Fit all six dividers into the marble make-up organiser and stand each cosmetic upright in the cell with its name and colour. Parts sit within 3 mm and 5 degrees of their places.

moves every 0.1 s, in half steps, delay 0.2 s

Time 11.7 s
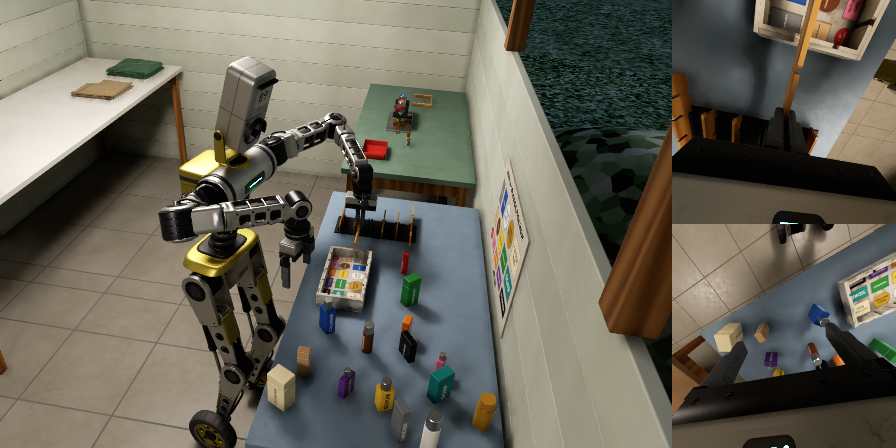C533 R484731543500600500541500591110e417675516 L532772665500600500401500517004e512700732

L454498387
L457498388
L457498388
L459500396e527492389
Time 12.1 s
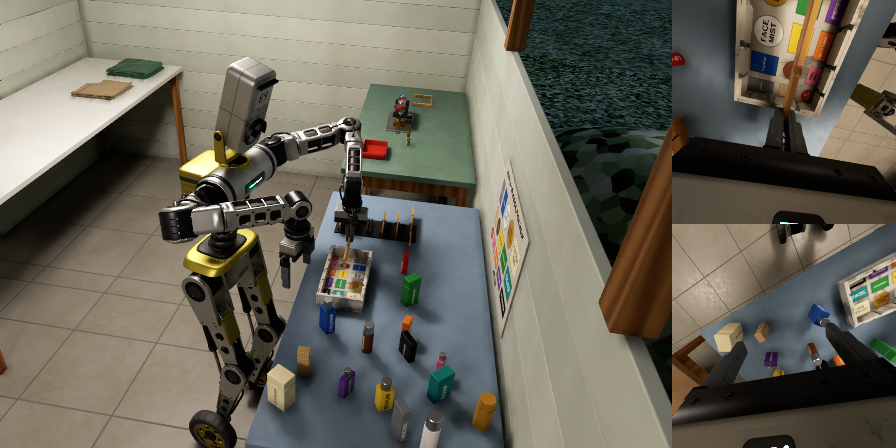C533 R484730543500600500541500591110e417675516 L523772641500600500401500517004e524697710

L463502407
L472504433
R500500500 L484508459
L493506479
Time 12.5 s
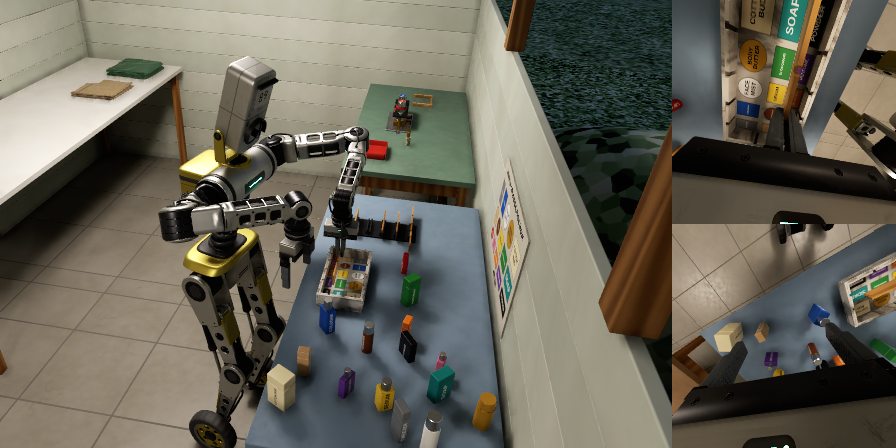C533 R484731543500600500541500591110e417675516 L515772621500600500401500516004e528697688

L497504492
hold
L500500500
hold
